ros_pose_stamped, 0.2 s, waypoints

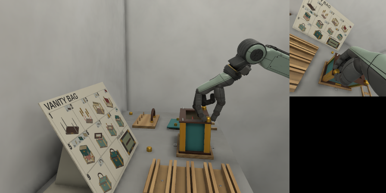R 670 167 154, 0 1 -100, 97 -23 0, 10, tips 13 39 147, 31 67 149, 8 70 149, -14 50 69. Base. Camera 746 967 373, 19 -97 -18, -98 -19 -1
pose: {position: {x: 0.6700, y: 0.1667, z: 0.1542}, orientation: {x: -0.785, y: -0.619, z: -0.003, w: 0.001}}
gripper: {position: 0.0101}
thumb: {thumb_x: 0.0129, thumb_y: 0.0395, thumb_z: 0.1473}
index: {index_x: 0.0306, index_y: 0.0673, index_z: 0.1489}
middle: {middle_x: 0.0077, middle_y: 0.0702, middle_z: 0.1492}
ring: {ring_x: -0.0136, ring_y: 0.0498, ring_z: 0.0692}
base: {forward: 0.0000, left: 0.0000, turn_left: 0.000}

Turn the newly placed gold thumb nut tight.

pose: {position: {x: 0.6710, y: 0.1660, z: 0.1550}, orientation: {x: -0.786, y: -0.619, z: -0.003, w: 0.000}}
gripper: {position: 0.0000}
thumb: {thumb_x: 0.0248, thumb_y: 0.0615, thumb_z: 0.1403}
index: {index_x: 0.0285, index_y: 0.0575, index_z: 0.1451}
middle: {middle_x: 0.0074, middle_y: 0.0586, middle_z: 0.1439}
ring: {ring_x: -0.0136, ring_y: 0.0501, ring_z: 0.0683}
base: {forward: -0.0001, left: 0.0000, turn_left: 0.000}
